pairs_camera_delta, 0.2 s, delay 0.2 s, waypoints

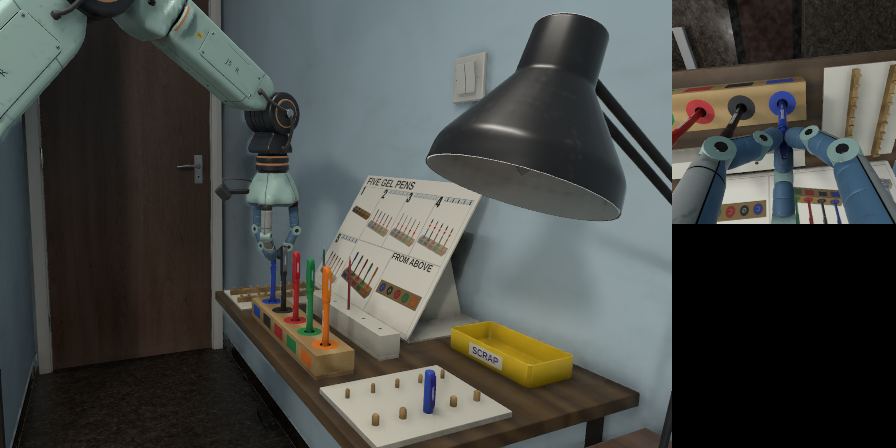R -116 52 942, -1 98 19, 16 -18 97, 4, tips 0 -10 146, 8 5 147, -9 5 146. Base. Camera 309, 2 -99 -13

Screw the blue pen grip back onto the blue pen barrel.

position x=-1 y=+0 z=+0 rotation rx=-1.7 ry=+49.8 rz=+7.3 grip=-4 thumb thumb_x=-1 thumb_y=+11 thumb_z=-6 index index_x=-10 index_y=-6 index_z=-6 middle middle_x=+14 middle_y=-9 middle_z=-9
